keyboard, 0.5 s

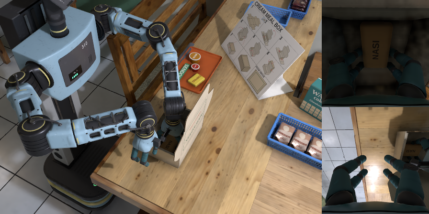R -44 966 606, 0 100 0, 48 0 88, 38, tips 19 -27 131, 19 27 131, -19 27 131, -19 -27 131. L 53 1108 765, 0 100 0, -88 0 48, 52, tips 19 35 131, 19 -33 131, -19 -34 131, -19 35 131. Base. Camera 1139, 1 76 65, 100 -1 0

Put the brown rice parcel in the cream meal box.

L> z14 thumb 0 18 2 index 0 -28 5 middle 0 -29 5 ring 0 28 5
